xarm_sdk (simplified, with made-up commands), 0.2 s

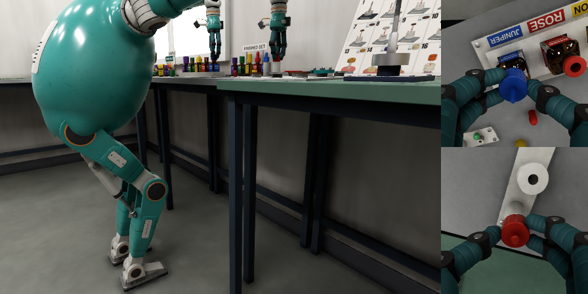R 539 -353 941, 0 0 -100, 93 36 0, 22, tips 0 -21 146, 12 19 147, -12 18 147. L 400 -124 954, 0 0 -100, 38 93 0, 17, tips 0 18 145, 12 -16 145, -12 -16 146. Base. Camera -270 -1100 883, 56 78 -28, 81 -58 -2
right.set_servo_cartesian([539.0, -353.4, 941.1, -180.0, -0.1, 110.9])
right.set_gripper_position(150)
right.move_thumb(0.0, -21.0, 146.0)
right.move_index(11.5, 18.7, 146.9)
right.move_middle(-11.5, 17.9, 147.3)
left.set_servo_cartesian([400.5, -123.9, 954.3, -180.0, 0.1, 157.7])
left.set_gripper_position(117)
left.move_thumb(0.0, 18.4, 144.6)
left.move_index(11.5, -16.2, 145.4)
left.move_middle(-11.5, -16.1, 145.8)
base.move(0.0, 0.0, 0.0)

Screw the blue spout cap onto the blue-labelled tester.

right.set_servo_cartesian([538.7, -353.7, 941.0, -179.9, -0.2, 110.9])
right.set_gripper_position(49)
right.move_thumb(0.0, -14.1, 143.1)
right.move_index(11.5, 13.7, 144.9)
right.move_middle(-11.5, 11.9, 145.3)
left.set_servo_cartesian([400.4, -124.0, 953.5, -180.0, 0.1, 157.7])
left.set_gripper_position(19)
left.move_thumb(0.0, -12.5, 128.9)
left.move_index(11.5, 9.7, 132.7)
left.move_middle(-11.5, 12.0, 131.8)
